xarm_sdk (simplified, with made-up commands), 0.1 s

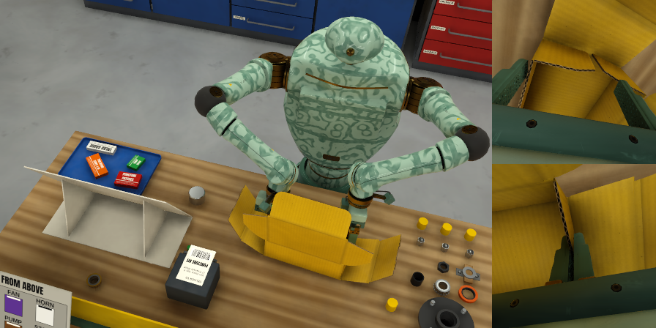R 559 -133 43, 34 -4 -94, -4 -100 3, 3. L 530 96 86, 18 -2 -98, 98 9 18, 109. Base. Camera 1459 7 1359, -65 -16 -75, -25 97 1
right.set_servo_cartesian([559.2, -133.2, 43.3, 178.3, -20.2, -1.9])
right.set_gripper_position(20)
left.set_servo_cartesian([530.1, 96.4, 86.3, 169.9, 2.0, 94.8])
left.set_gripper_position(838)
base.move(0.0, 0.0, 0.0)

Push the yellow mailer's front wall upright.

right.set_servo_cartesian([559.0, -136.3, 32.2, 176.1, -18.1, -1.4])
right.set_gripper_position(0)
left.set_servo_cartesian([535.5, 95.3, 73.9, 173.1, 1.6, 95.4])
left.set_gripper_position(836)
